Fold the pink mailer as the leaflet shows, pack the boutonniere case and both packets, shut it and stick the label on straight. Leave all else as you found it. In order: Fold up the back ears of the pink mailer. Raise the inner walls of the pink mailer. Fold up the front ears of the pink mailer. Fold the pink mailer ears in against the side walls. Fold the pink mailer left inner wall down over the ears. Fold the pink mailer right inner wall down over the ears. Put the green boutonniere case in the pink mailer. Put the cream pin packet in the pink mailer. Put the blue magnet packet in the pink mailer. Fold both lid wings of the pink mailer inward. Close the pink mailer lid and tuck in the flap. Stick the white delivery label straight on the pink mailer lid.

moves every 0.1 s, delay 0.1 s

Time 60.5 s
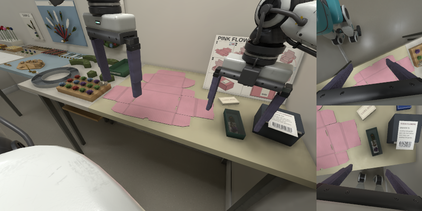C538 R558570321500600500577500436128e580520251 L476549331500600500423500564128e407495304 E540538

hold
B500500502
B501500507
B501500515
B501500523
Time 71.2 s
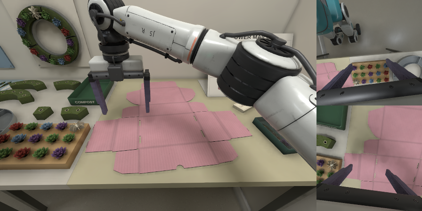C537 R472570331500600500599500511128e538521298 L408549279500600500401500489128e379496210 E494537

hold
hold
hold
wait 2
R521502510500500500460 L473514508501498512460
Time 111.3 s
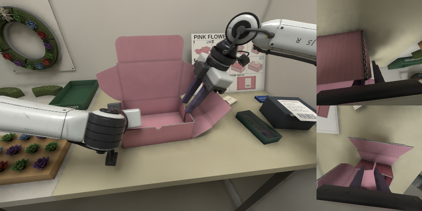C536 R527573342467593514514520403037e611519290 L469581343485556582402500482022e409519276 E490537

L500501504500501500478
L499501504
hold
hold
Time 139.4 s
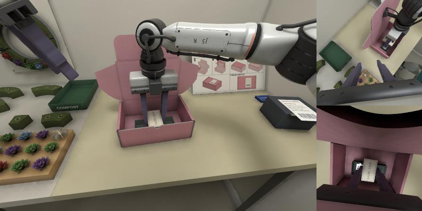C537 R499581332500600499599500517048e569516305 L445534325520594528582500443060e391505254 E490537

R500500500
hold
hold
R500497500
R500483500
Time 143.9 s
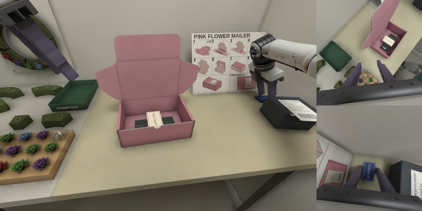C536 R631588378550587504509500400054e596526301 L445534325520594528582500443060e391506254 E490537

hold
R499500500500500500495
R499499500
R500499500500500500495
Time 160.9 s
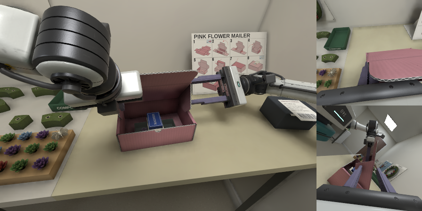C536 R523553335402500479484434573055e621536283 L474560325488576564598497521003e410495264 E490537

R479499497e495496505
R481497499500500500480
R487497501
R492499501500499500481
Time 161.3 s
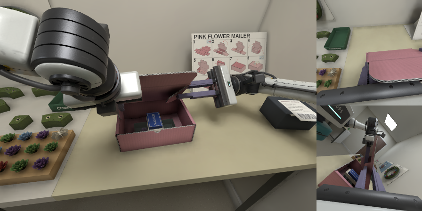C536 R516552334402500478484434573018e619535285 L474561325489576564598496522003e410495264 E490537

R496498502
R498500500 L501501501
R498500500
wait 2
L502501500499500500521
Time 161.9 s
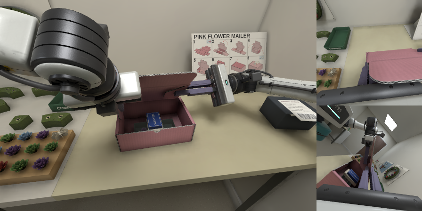C536 R515551335402500478484434574007e618535286 L474561325489576564598496522003e410495264 E490537

hold
hold
L501501500500501500500
hold
hold
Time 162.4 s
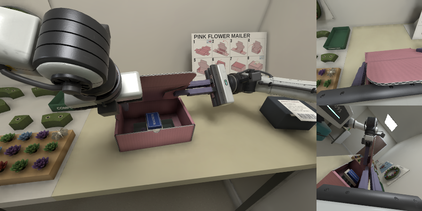C537 R514551334403500478483434573007e618535287 L474561325489577563598496522024e410496264 E490537

L501491493
L504476480
L499464471498500500500
L487461468494500499500
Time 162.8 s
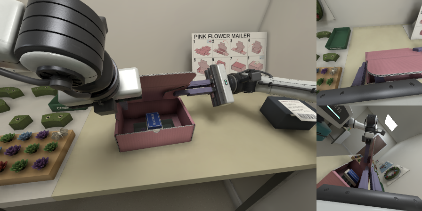C537 R514551334403500478483434574007e618535287 L475556321489576564598496521024e410493261 E490537

L478461469492500499500
L476461469491501499500
L484463474491501499500
L497466485491500499500
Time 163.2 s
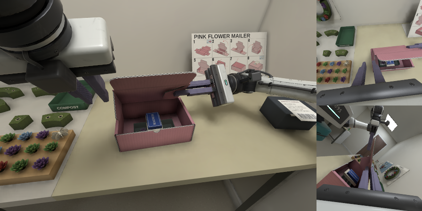C537 R514551334403500478483434574007e618535287 L469541309490581557598497521024e401489250 E490537

L515470500491500500500e522485504
L531474513492501500500
L541477520492501500500
L544479522492500499500
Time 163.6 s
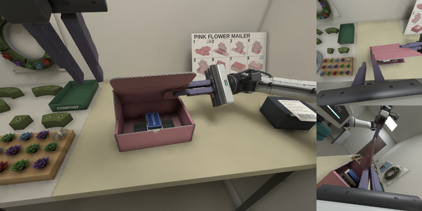C536 R514551334403500478483434573007e618535287 L471527305492588546598498520024e409484251 E490537

L543488522493500499500
L541501520493501499500
L539517519493501499500
L537531518493501498500
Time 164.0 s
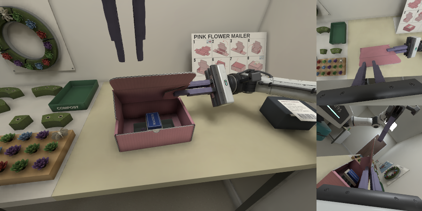C536 R514551334402500478483434574007e618535287 L491521315493594533598500519024e432482261 E490537

L528533507495501498500
L516526489498500499500
L506519480
R500499500500501500500 L503518483
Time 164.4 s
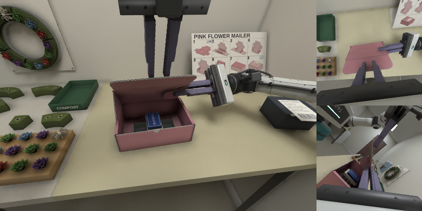C537 R514551334403500478483434573007e618535286 L503532319495597525598500518024e442488268 E490537

R500499501500501500500 L502521489
R500500501501501500500 L502524491
R500500500501501500500 L501526493
R500500500502501501500 L500525496
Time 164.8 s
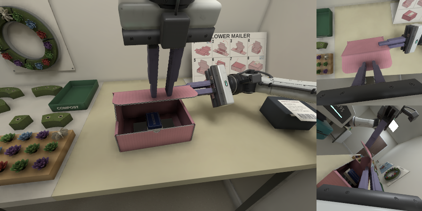C537 R514552334403500477483432571007e618535286 L505541312495596526598500519024e438489268 E490537

R500500500502501501500 L500523499
R501500499502501501500 L499521502
R501499499502501501500 L499519503
R500499499502501501500 L498519505
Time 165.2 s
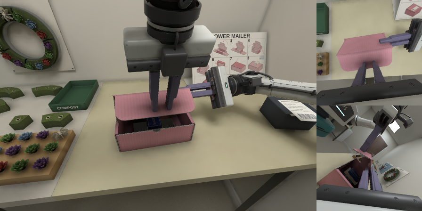C536 R514553333403501477483429568007e618536286 L505549312495596526598500519024e437491270 E490537

R500500498502501501500 L498518508
R500500498503500501500 L497517510
R500503496505500501500 L498517508
R501507493509499502500 L498517504e500503502
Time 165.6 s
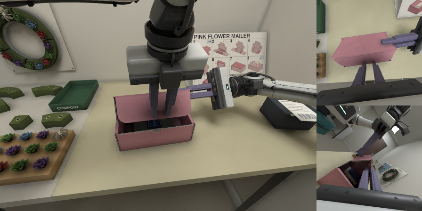C536 R515553333402501479486425565007e619536285 L504557314496597525598500519024e436494273 E490537

R502510491512498502500 L500515499
R501511491513498502500 L500512497
R501512491513499502500 L500510496
R501513492513499502500 L499507497
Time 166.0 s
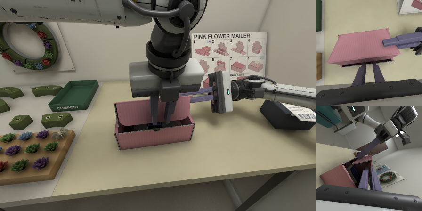C536 R515556331402501479488416552007e621538283 L505564314495597525598500518024e436496273 E490537

R501510494510498502500 L499503498
R500506496505498501500
R500503497
hold
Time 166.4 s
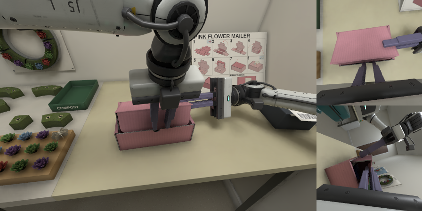C537 R515559329402501480490409540007e622540282 L505566312495597525598500518024e436496274 E490537

hold
L500478501
L499459502500500500500
L495466513498500500500
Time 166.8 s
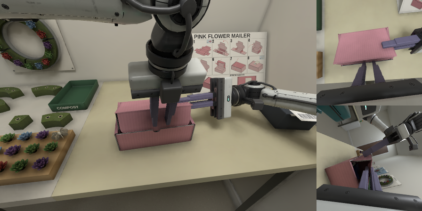C537 R515559329402501479490409540007e622540282 L505562312496597525598500518024e436495273 E490537

L490487527495500499500
L486504537492500499500
R500502500500500500517 L485511538492500499500
R500499499 L491512524495500499500
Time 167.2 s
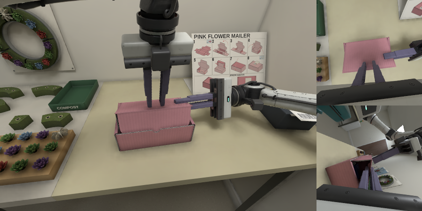C537 R515560328402502479490409540007e622540282 L500555324497599516598500518024e437497274 E490537

R500498500 L498509506
R500498500
R502499501
R513500503
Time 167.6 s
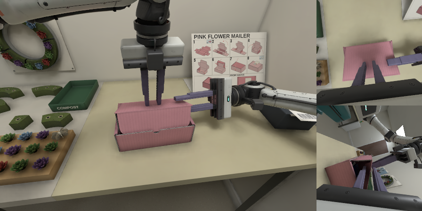C536 R515559328402501478490409540024e622540282 L499558327498599513598500518024e438501277 E490537

R524500505
R530500506
R529498505e506497494 L500504499
R521490504e503494495 L500510497498500500500
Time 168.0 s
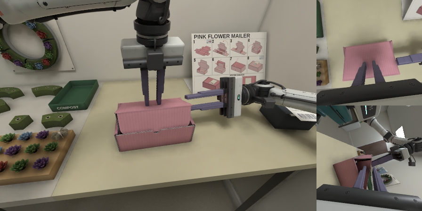C536 R526559330402501479490409540024e624540280 L499558327498599513598500518024e438501277 E490537

R513481503e503493496 L501517495495500499500
R509478502 L501521495
R508479502 L500521496
R505487501 L500519497500500500500
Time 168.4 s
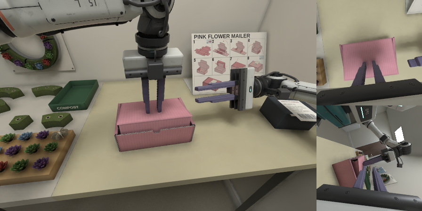C536 R532552331402501479490409540024e626538278 L499565326499600509598500518024e438503278 E490537

L500518498
L500512499
hold
L500491500
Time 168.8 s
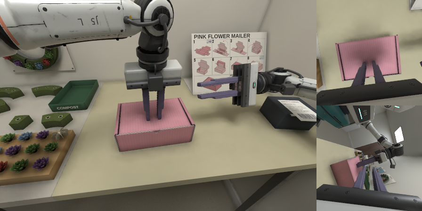C536 R533549332402501479490409540024e626537277 L499570325499600509598500518024e436506279 E490537

L500481500
L501483500
hold
hold
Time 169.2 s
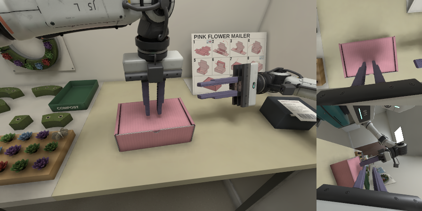C536 R533549332402501479490409540024e626537277 L499565325498600509598500518024e437504279 E490537

hold
B499500499
B492500491
B479500476
R502499498 B464501460
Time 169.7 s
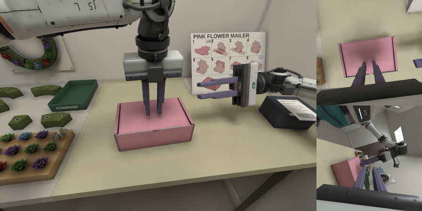C537 R533550331402501478490409540024e626537277 L499565325499600508598500518024e438504278 E490537

B452502447
L501499498 B445503439
L501499499 B442504435
B444504436
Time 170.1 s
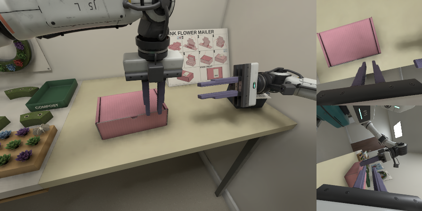C537 R533549331402501479490409540024e626537277 L499565325498600508598500518024e437504278 E490537

B450503443
B460502455
B473501469
L498501502 B488500485
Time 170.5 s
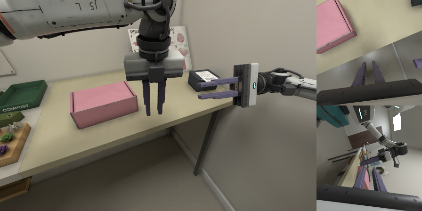C536 R533549332402501479490409540024e626537277 L499565325498600509598500518024e437504279 E490537

R498501502
L498502502
hold
hold
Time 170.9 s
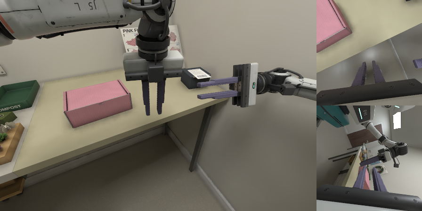C537 R532549331402501479490409540024e626537277 L499565325498600508598500518024e437504278 E490537

hold
hold
R488498523505513500506 L479498509503498502503
R478496548510526501500 L459495518507495503500
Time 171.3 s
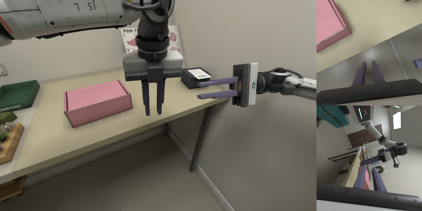C537 R532549333402501481491408539024e626537277 L498565325498600509598500518024e437504278 E490537

R478495558511532500500 L450494522508494503500
R486495561510534499500 L451494522508494504500
R499498562509536498500 L451494522508494504500
R508502559508537497500 L452494521508494504500
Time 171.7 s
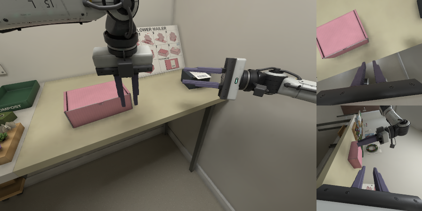C537 R524547358404501528506403525030e627538275 L477562335491598520596503527027e425502275 E490537

R516504551506535495500 L456495519507495504500
R521506541504531494500 L461495517507496504500
R528508535503531494500 L461495518507496503500
R537512532501534493500 L456495520508495503500
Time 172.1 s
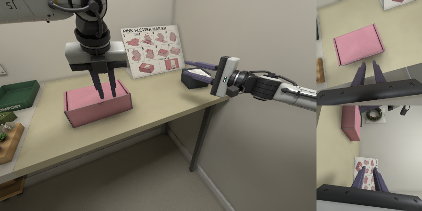C536 R531549378429503570508401513030e628542274 L458560343485594530594504534027e415502271 E490537

R546517526499536491500 L452494521508494503500
R552520515498536491500 L451494521509495503500
R549524507497532492500 L452494522509495502500e482501489
R537526504496524494500 L452495521509495503500
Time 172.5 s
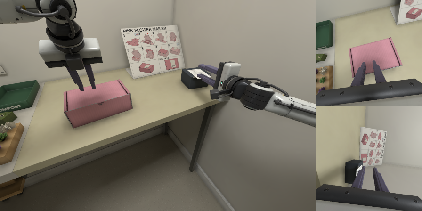C536 R551557387474511596501401512030e627551275 L437557352478589540591503542027e406503267 E490537

R522527506497515496500 L452494521509495503500
R509526511498506498500 L452494521509495503500
R502520511 L461495517507495502500
R500510506 L480498509504497501500
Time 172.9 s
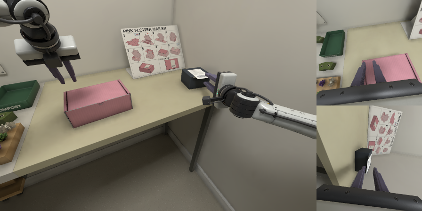C536 R559567390492516598499401516030e624555278 L419555360472583549587501548027e399505263 E490537

hold
hold
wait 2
R499499500
R499499501
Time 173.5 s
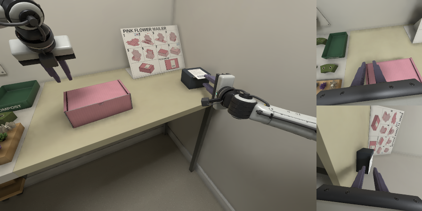C537 R559570392492516598499401516030e623557278 L413555362470581551586500551027e398506262 E490537

hold
hold
hold
R501501507500500500488
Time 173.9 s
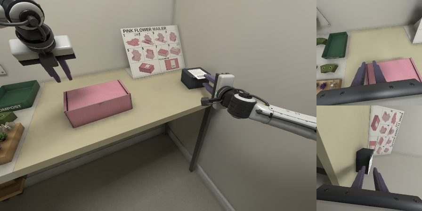C537 R559570392492516598499401516030e622557278 L413555362470581551586500551027e398505262 E490537

R501501515
R500502517 L500500500
R499502515
R499501513
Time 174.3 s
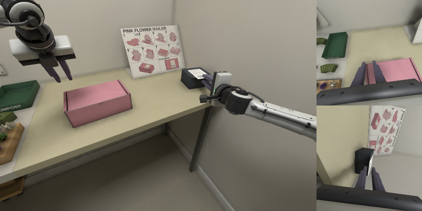C537 R559570397492516598499401516018e620557281 L414555362470581551586500551027e398505262 E490537

R499501512
R500501508
hold
hold
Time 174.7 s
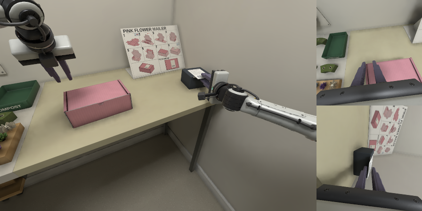C537 R559571402492516598499401516018e618558283 L414555362470581551586500551027e398505262 E490537

R499500499500500500482
R500501500
hold
R500500500
hold
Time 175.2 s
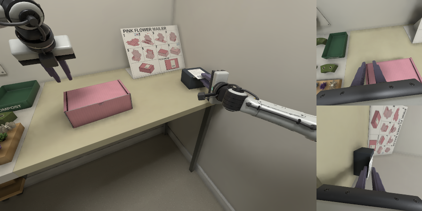C537 R559571402492516598499401516009e618558283 L414555362470581551586500551027e398505262 E490537

hold
R500502499
R500497498
R501488495
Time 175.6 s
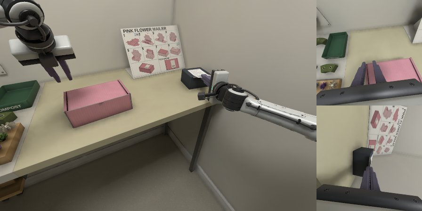C536 R559570402492515599498401515000e618558283 L414555362470581551586500551027e398505262 E490537

R500473488
R497464484500499501500
R478471484501496500500
R460480484502494500500
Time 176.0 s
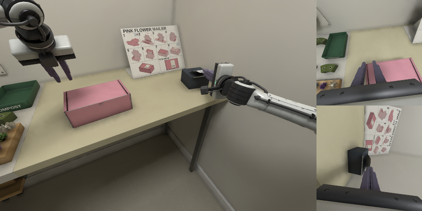C536 R558560398491516598499401516000e620554282 L413555362470581551586500551027e398505262 E490537

R450485485503494500500
R448487484503494501500
R447488484502493501500e481503517
R448488483502493501500e478500518
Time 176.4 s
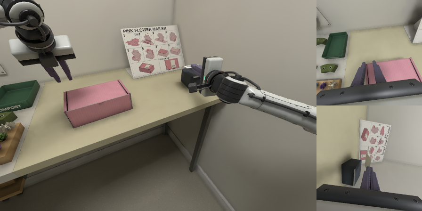C536 R538553391482512598498401512000e615555287 L414555362470581551586500551027e398505262 E490537

R448490482502494501500e476502518
R448492482502494501500e473504518
R448493482501494501500e472504517
R448494481501494501500e468503517
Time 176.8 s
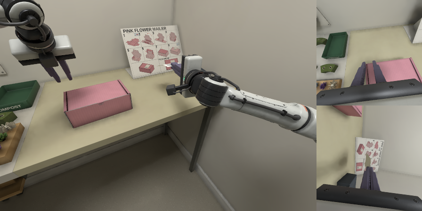C536 R515548383473509596498400509000e604556295 L414555362470581551586500551027e398505262 E490537

R449495480500495500500
R449496480500495500500
R449496480500496500500
R449498480499497500500
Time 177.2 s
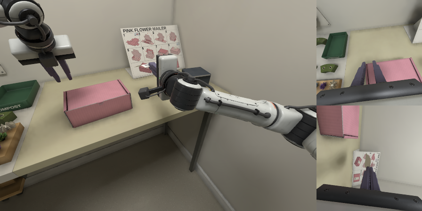C537 R493546374465508593498400508000e589557302 L414554362470581551586500551027e398505262 E490537

R450499480499498500500e454497510
R450501480499499499500
R451503480498500498500
R452507479497502497500
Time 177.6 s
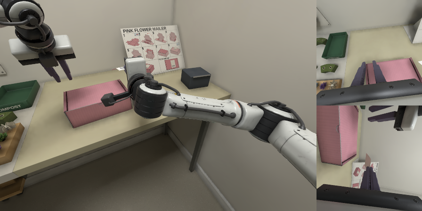C536 R471546365463510592498401510000e569557307 L414554362470581551586500551027e398505262 E490537

R455510480497504496500
R460513482497504495500
R475519488e470501493
R491522495500501499500e490506496
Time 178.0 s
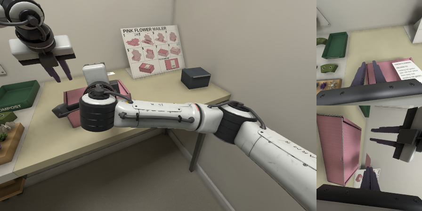C536 R453549358467515593493401514000e545556305 L414555362470581551586500551027e398505262 E490537

R499515500
R500506500
hold
hold
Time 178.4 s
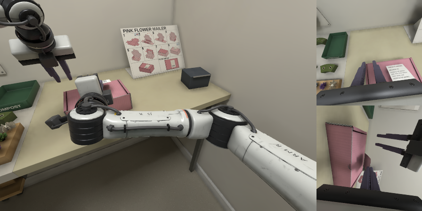C537 R449556355469517594491401515000e542558304 L414555362470581551586500551027e398505262 E490537

R500508502 L517501510
R499516502 L533502519
R501518501 L541503523
R501514498 L539503522
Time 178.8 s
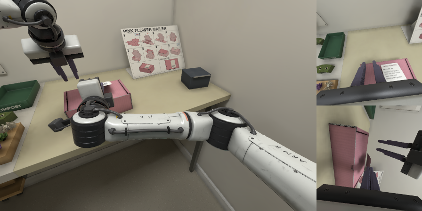C536 R449559356469517594491401515000e543560303 L421555366470581550586500551027e404506267 E490537

R501507497 L536506519
R501502499 L531511516
R500501500 L518520509501501500500
L507527502
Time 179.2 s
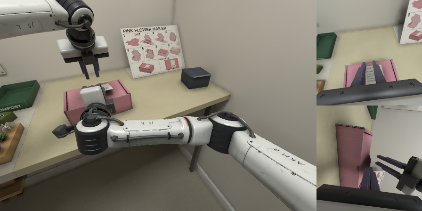C537 R449563355469516594491401514000e543562303 L436558375470581550586500551027e419508276 E490537

L501524499
L500517499e497503500
L499511500
R500499500500500500517 L499508500
